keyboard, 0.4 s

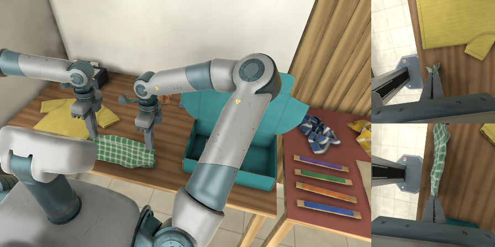R -110 716 600, -3 99 -12, 24 12 96, 2. L -333 716 654, -3 99 -11, 24 12 96, 2. Base. Camera 840, 2 70 71, 100 -3 0

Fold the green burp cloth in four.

R> d7 f6 w27 k1 x2 L> d7 f5 w28 k1 x2
